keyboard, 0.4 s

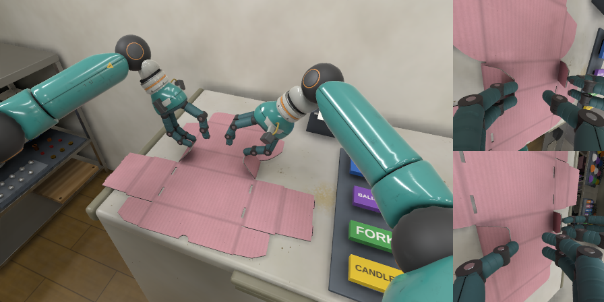R 35 408 467, -59 79 19, -75 -62 24, 33, tips 0 -23 144, 12 27 146, -12 27 146. L -77 410 502, 52 84 -18, 80 -55 -26, 35, tips 0 29 145, 12 -23 146, -12 -24 146. Base. Camera 1269, 0 68 74, 100 0 0

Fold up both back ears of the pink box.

R> a13 f29 w5 z11 thumb 0 -3 0 L> d13 f30 s4 z7 index 0 -2 0 middle 0 0 -1
